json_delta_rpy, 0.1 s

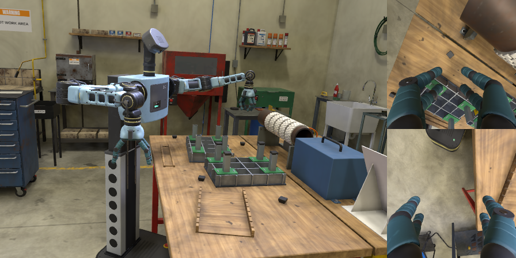R 273 -507 214, 0 0 -100, 91 41 0, 112, tips 19 -64 131, 19 64 131, -19 64 131, -19 -64 131. L 476 573 259, 0 0 -100, 91 -41 0, 33, tips 19 25 131, 19 -24 131, -19 -25 131, -19 25 131. Base. Camera 854 -1419 619, -34 91 -25, 93 37 6

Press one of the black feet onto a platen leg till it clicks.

{"left": {"position": {"x": -0.7, "y": 1.4, "z": -14.8}, "rotation": {"roll": 0.0, "pitch": 0.0, "yaw": -0.8}}}
